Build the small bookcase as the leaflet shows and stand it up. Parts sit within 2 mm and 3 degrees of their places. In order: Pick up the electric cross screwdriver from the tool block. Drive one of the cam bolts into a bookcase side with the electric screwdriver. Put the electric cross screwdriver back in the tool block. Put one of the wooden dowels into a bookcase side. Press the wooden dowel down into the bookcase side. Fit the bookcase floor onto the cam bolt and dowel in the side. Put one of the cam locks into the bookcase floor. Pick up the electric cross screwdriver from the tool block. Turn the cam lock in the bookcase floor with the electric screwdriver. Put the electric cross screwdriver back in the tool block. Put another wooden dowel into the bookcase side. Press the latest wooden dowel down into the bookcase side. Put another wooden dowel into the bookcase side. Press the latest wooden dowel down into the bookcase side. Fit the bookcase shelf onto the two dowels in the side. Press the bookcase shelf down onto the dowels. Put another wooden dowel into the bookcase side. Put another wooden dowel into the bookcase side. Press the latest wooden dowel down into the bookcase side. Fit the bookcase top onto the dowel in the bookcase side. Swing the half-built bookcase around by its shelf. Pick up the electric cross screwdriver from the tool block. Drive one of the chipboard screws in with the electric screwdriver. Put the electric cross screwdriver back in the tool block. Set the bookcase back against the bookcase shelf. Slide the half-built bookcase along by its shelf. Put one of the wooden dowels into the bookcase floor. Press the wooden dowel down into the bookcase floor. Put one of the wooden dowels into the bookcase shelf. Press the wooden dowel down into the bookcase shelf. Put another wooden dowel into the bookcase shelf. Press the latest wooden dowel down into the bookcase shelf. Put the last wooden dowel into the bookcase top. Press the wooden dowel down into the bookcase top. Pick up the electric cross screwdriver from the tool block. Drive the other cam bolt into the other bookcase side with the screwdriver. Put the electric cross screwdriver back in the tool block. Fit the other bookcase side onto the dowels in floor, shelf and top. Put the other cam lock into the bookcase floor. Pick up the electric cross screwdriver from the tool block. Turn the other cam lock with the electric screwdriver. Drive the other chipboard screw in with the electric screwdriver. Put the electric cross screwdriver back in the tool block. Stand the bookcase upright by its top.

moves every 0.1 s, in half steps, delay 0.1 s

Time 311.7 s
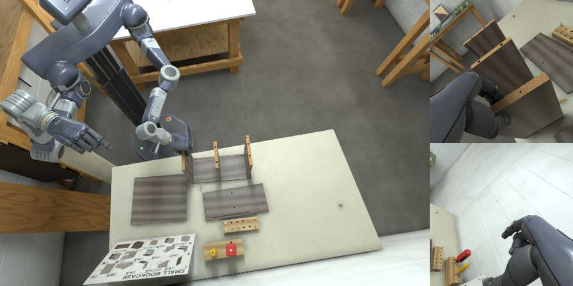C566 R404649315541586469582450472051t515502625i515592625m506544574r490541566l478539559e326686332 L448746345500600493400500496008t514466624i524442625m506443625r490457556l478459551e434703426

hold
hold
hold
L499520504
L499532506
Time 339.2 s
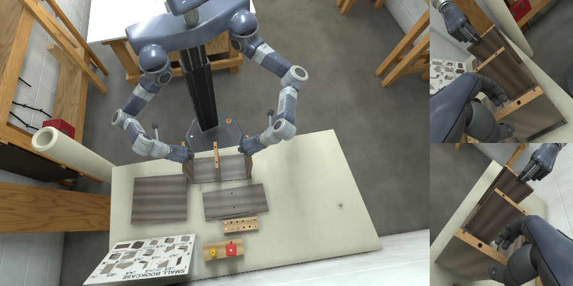C566 R448739339500600500600500504035t515522624i524572625m507571625r490541566l479539559e375724382 L527739346499600499600501509035t515478624i524429625m507428625r490460566l479461560e579704416

R562432510 L572464529491476507500e547500564
R589444514500498500500 L593476534489468512500e552510586
R603466515 L598478537489466512500
R603496513500498500500 L594478538489466510500
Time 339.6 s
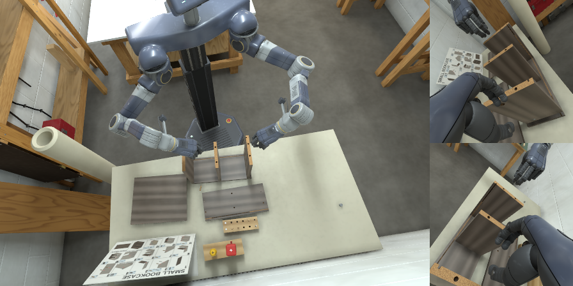C566 R466728341500600500600500505035t515522624i524572625m507571625r490541566l479539559e382716369 L545732352493599491595509530035t515478624i524429625m507428625r490460566l479461560e589706433

R596526511e555500460 L590480538489466508500
R580542511e547508474 L588480539489466508500
R562542510 L586478541487464508500
R539530507498498498500 L586478543489464506500e507516580
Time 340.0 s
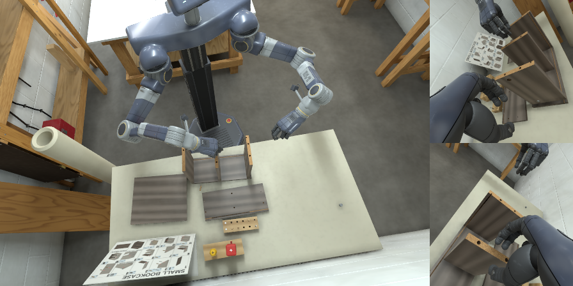C566 R484735343500600500600500506035t515522624i524572625m507571625r490541566l479539559e393717362 L565728360491597480583519553035t515478624i524429625m507428625r490460566l479461560e593711452

R517514504 L585478545489466506500e502512574
L583480545489466506500e496516573
L581482546488466504500e491518566
L579482548490464503500e488516562
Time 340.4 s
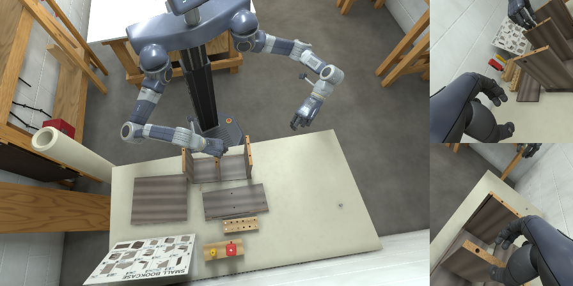C566 R487737343500600499600500507035t515522624i524572625m507571625r490541566l479539559e394717362 L585723369494595469565527570035t515478624i524429625m507428625r490460566l479461560e593715469

L577482550491464505500e486516560
L578482552488464504500e483514557
L576484554488466504500e481514553
L572484557490466503500
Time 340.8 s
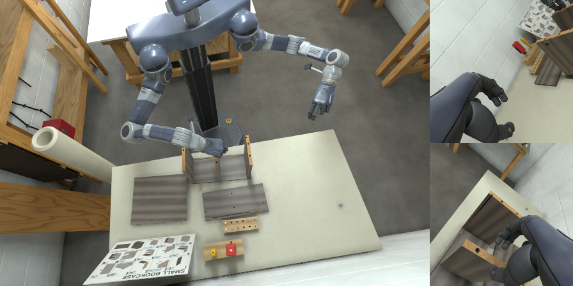C566 R487737343500600499600500507035t515522624i524572625m507571625r490541566l479539559e394718362 L602720380500592460543536583035t515478624i524429625m507428625r490460566l479461560e589718482

L568484559490464503500
L566484560490464501500
L567486562490464501500e475510542
L565486562490464503500e475508540
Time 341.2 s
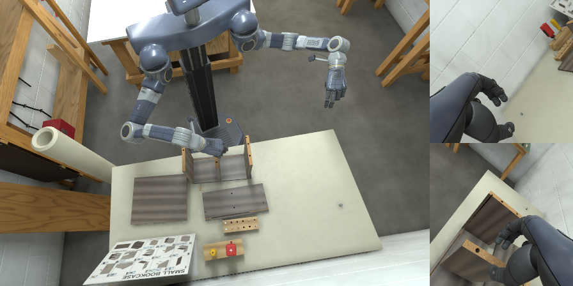C566 R487737343500600499600500507035t515522624i524572625m507571625r490541566l479539559e394718362 L618716393510589455519543588035t515478624i524429625m507428625r490460566l479461560e583722492

L561488564492464503500e475510536
L552490560492468503500e478510529
L541490549494474501500e480514517
L527492533496482501500e488514504
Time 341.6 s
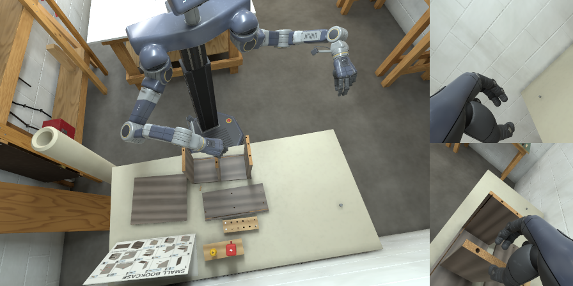C566 R487737343500600499600500507035t515522624i524572625m507571625r490541566l479539559e394718362 L631714405519586453496549587035t515478624i524429625m507428625r490460566l479461560e578725498

L510496513498492500500
hold
hold
hold
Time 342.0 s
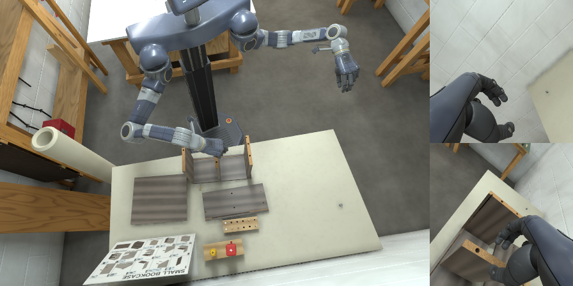C566 R487737343500600499600500507035t515522624i524572625m507571625r490541566l479539559e394718362 L633714407520586453493549587035t515478624i524429625m507428625r490460566l479461560e577726498

R496498503
hold
R494498501 L494496501
R494498501
hold
L496498501
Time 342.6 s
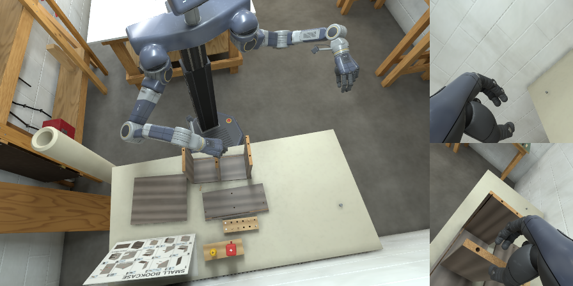C566 R486737343500600499600500507035t515522624i524572625m507571625r490541566l479539559e394718362 L632714407520586453493549587035t515478624i524429625m507428625r490460566l479461560e577726498

hold
R498502502
R496522503502500500500
R496546503
R498556502
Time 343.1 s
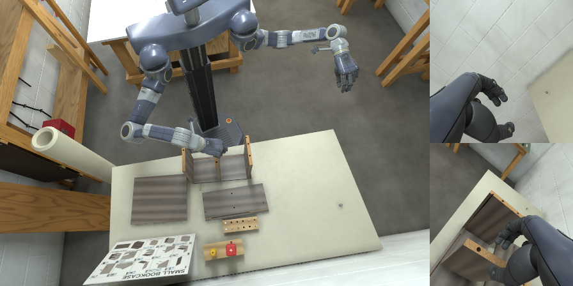C566 R486740343500600500600500507035t515522624i524572625m507571625r490541566l479539559e394721364 L632714407520586453493549587035t515478624i524429625m507428625r490460566l479461560e577726498

R498556502
R498536502500500500500e496516513
R498514502e496500503
hold
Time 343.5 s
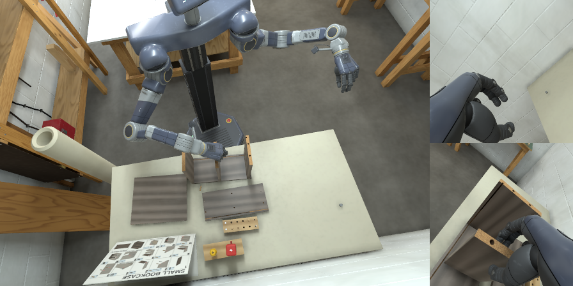C566 R486750344500600500600500507035t515522624i524572625m507571625r490541566l479539559e393725367 L632714407520586453493549587035t515478624i524429625m507428625r490460566l479461560e577725498

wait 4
R498498500
hold
hold
Rt500502500i499497500m500497500
Rt500505500i499495500m500495500
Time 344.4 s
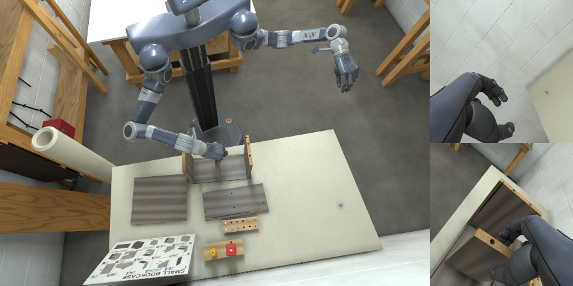C566 R486750343500600500600500507034t515522624i524571625m507571625r490541566l479539559e393724366 L632714407520586453493549587035t515478624i524429625m507428625r490460566l479461560e577726498

Ri500495500m500495500
Rt500504500i500495500m500495500
Rt500504500i500495500m500495500
Rt500504500i500495500m500495500
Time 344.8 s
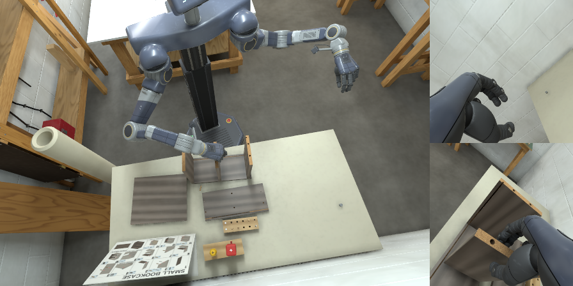C566 R486750343500600500600500507022t515528624i524565626m507564625r490541566l479539559e393724366 L632714407520586453493549587035t515478624i524429625m507428625r490460566l479461560e577726498

Rt500504500i500494500m500495500
Rt500504500i500494500m500495500
Rt500504500i500494500m500495500
Rt500502500i500499500m500500499
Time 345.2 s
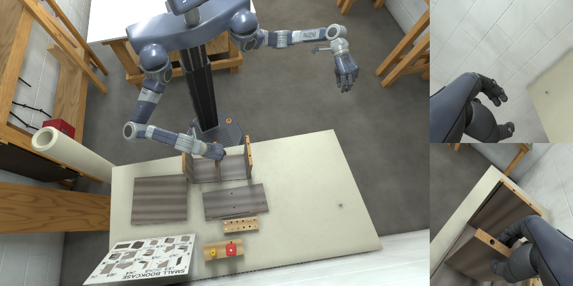C566 R486750343500600500600500507012t515531625i524559626m507559626r490541566l479539559e393724366 L632714407520586453493549587035t515478624i524429625m507428625r490460566l479461560e577726498

Rt501516495i498492497m499492496r500500499l500500499
Rt504536482i496482491m498483490r500500497l500500497
Rt508549468i495473486m498475485
Rt508548468i496473486m499475485r500500497
Rm500474484r499500497l501501498
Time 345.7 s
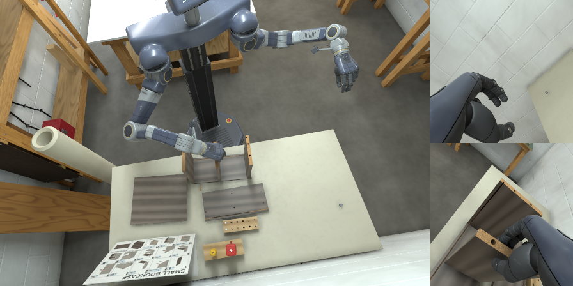C566 R486750344500600500600500507008t515535624i523558625m505558625r491541563l479539557e393725366 L632714407520586453493549587035t515478624i524429625m507428625r490460566l479461560e577726498

Ri495472485l501501498
Rr500500497l501501498
Rm498474485l500500498
R499476504i494473486r500501497l500500498
R499450508498502500500
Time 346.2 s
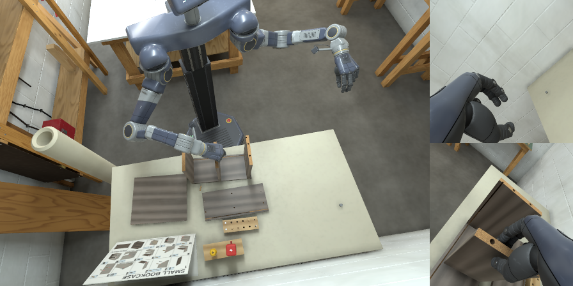C566 R486750343500600500600500507008t516535624i524558625m506558625r490541559l479540554e393724366 L632714407520586453493549587035t515478624i524429625m507428625r490460566l479461560e577726498

R512444527498510498500r500501498l500501498
R525450553500518498500
R535468568500522500500
R540482569500524500500m498473482r499501499l500501499
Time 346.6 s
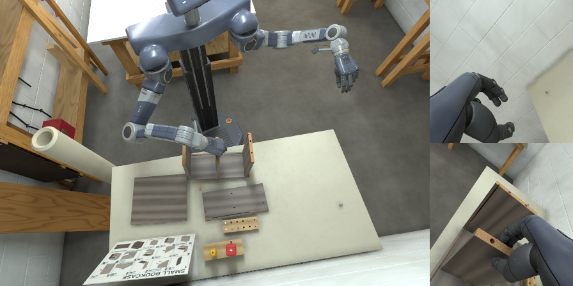C566 R490742350500600500600500497008t515535624i524558626m506559626r490542557l478541552e395722363 L632714406520586453493549587035t515478624i524429625m507428625r490460566l479461560e577726499

R547490562500530498500
R554492553500534498500
R558490545500536500500e568490467
R560490540500536500500e582484467
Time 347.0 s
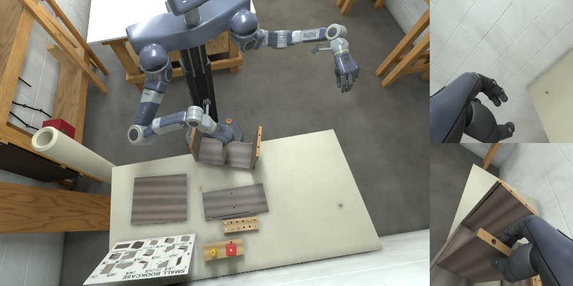C566 R501742363500600500597500475008t515535624i524558625m507558626r490542556l478542551e407721358 L632714407520586453493549587035t515478624i524429625m507428625r490460566l479461560e577726499

R563490536500538500500e593484471
R565490532500538500500e600484477
R564490528500538500500e603484486
R566490524500538500500e604484494
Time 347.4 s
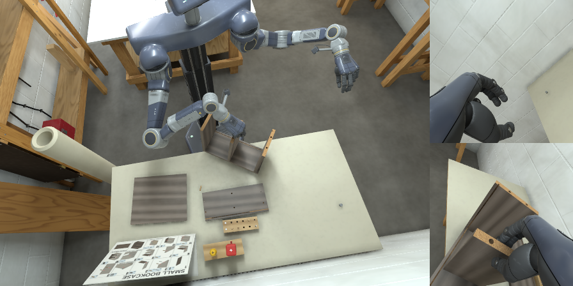C566 R516742370500600500586500449008t515535624i524558626m507558626r490542556l478542551e428719354 L632714406520586453493549587035t515478624i524429625m507428625r490460566l479461560e577725499

R567488519500538498500e605480504
R567488515500540500500e600482511
R568488509500538500500e597478519
R567490505500538500500e592476524
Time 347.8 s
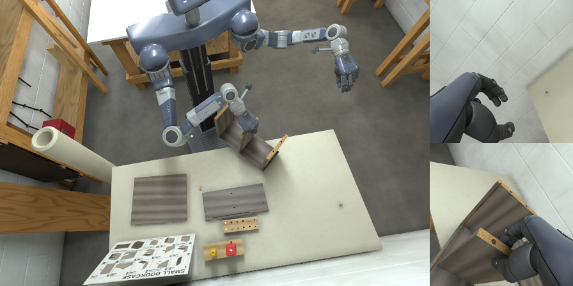C566 R531742374499600500568501427008t515535624i524558625m507558626r490542556l478542551e451715357 L632714407520586453493549587035t515478624i524429625m507428625r490460566l479461560e577725499

R568490499498538500500e589474530
R570488497498536498500e583474535
R569488491500536498500e578472540
R567490485500536500500e572468543
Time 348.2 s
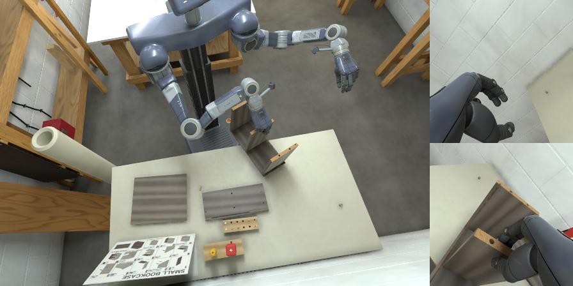C566 R547742373500600500545500411008t516535624i524558626m507558626r490542556l478542551e469710365 L632714406520586453493549587035t515478624i524429625m507428625r490460566l479461560e577726499

R563492471500532500500e562470542
R557496460500528498500e552472539
R548498455498524498500e545472538
R541496460498520500500e544472543
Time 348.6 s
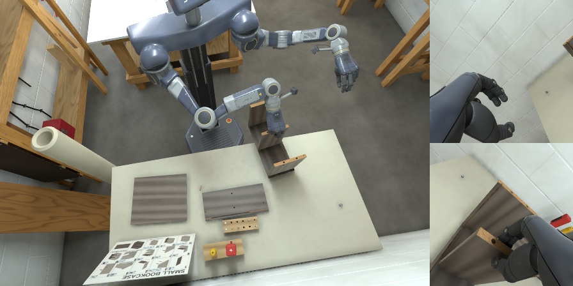C566 R562743366499600501522501403008t516535624i524558626m507558626r490542556l478542551e481705374 L633714407520586453493549587035t515478624i524429625m507428625r490460566l479461560e577726499

R525492474498512498500e530478528
R507488491498504498500e510488511
Re504494503
hold
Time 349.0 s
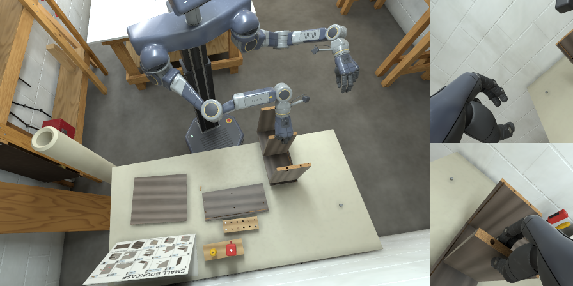C566 R567744361499600500514500401008t516535624i524558625m507558625r490542556l478542551e485703377 L633714406520586453493549587035t515478624i524429625m507428625r490460566l479461560e577726499

hold
hold
hold
R494486501
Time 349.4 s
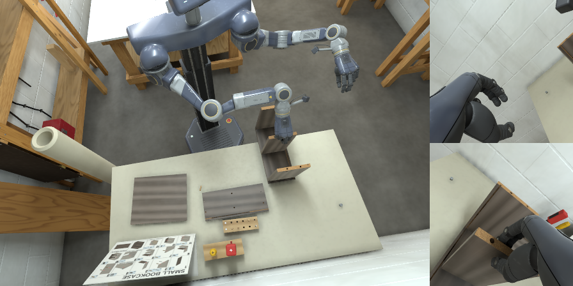C566 R567744361499600500515500401008t516535624i524558626m507558625r490542556l478542551e485703377 L632714407520586453493549587035t515478624i524429625m507428625r490460566l479461560e577726499

hold
R496486503
hold
hold
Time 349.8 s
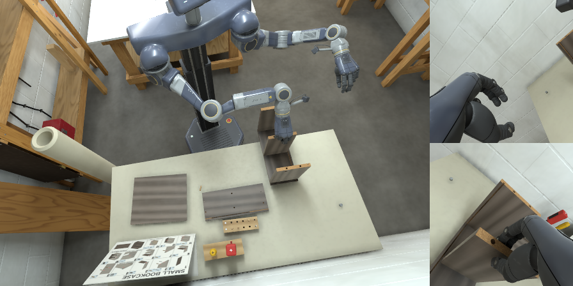C566 R567744361500600500515500401008t516535624i524558625m507558625r490542556l478542551e485703377 L632714406520586453493549587035t515478624i524429625m507428625r490460566l479461560e577726499

hold
R494502503500498500500t506547469i494472485
R494516503500494500500
R496516503
